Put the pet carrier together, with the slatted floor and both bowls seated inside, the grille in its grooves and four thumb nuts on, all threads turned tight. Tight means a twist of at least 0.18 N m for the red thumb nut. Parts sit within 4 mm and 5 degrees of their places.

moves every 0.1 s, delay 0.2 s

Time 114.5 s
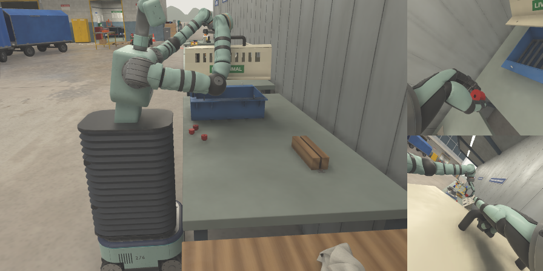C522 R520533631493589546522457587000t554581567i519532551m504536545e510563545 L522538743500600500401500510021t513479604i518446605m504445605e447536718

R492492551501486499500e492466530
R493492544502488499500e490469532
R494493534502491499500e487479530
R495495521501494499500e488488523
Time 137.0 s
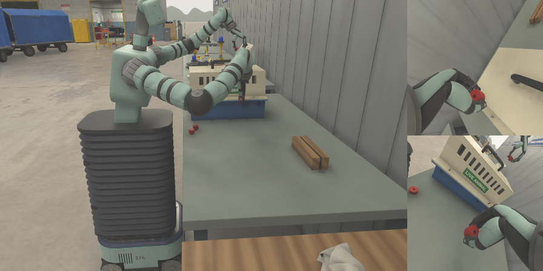C522 R542579558499600500519500598020t513520604i518553605m504554606e496564484 L548541677494600503402494520021t512478604i518445605m503445605e473538705

R538465504500514499500 L516501451500502500500
R535467504500513499500 L515501453500502501500
R528473503499510499500 L511500463500502501500
R520481502499507499500 L507499474
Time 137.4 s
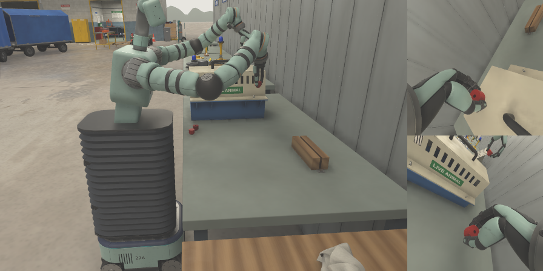C522 R559564561499600500540500592020t513520604i518553605m503554606e505553494 L557542656493600504403492523021t512478604i518445605m503445605e486537693

R509489501500504498500 L503499486500501499500
hold
R499499500
hold
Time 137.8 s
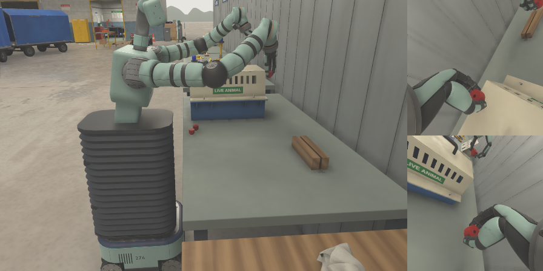C522 R569555562499600500550500587020t513520604i518553605m503554606e508545501 L562543644492600504404491525021t512478604i518445605m503445605e492536684

hold
hold
L499499501
L499499502
L499498501
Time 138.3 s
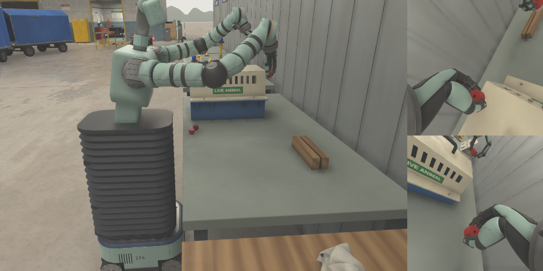C522 R569555562500600500550500587020t513520604i518553605m503554606e508546501 L562543644492600504404491526021t512478604i518445605m503445605e492536684

hold
hold
hold
B500503500
B500512500
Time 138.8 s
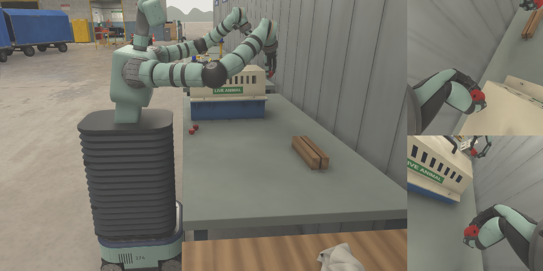C522 R569555562500600500550500587020t513520604i518553605m503554606e508546501 L562543644492600504404491526021t512478604i518445605m503445605e492536684

B500525499
B499538498
B499548498
B499555499
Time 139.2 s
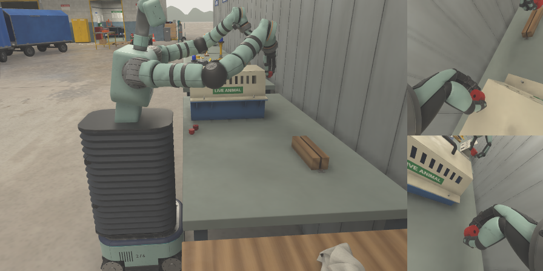C522 R569556565500600501550499587020t513520604i518553605m503554606e508546507 L562542647492600505404491526021t512478604i518445605m503445605e491536690

B499560499
R499499499 B499561498
B500559498
B500554498
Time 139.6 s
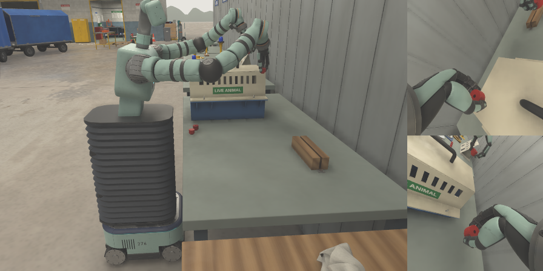C522 R566555591500600500550500586020t513520604i518553605m503554606e505546530 L559543673492600504404492526021t512478604i518445605m503445605e489536713

R499499498 B499546498
B499536499
B500524500
B500511500
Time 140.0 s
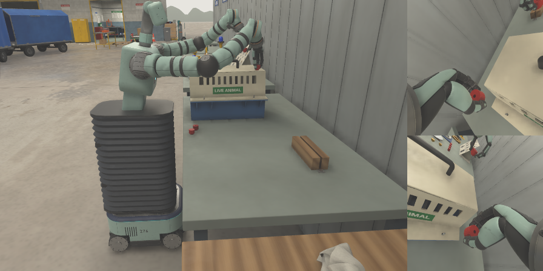C522 R563555614500600500551500586020t513520604i518553605m503554606e502546553 L557543696492600504404492527021t512478604i518445605m503445605e488536736

hold
hold
hold
hold
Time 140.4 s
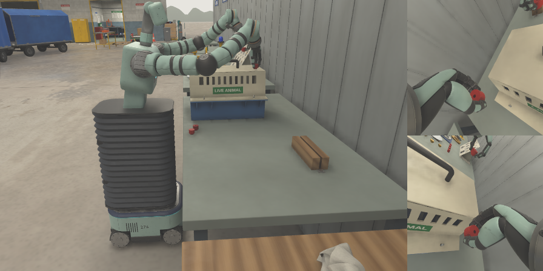C522 R563556620500600500551500586020t513520604i518553605m503554606e501546559 L557543702492600504404492527021t512478604i518445605m503445605e487536742

hold
hold
hold
hold
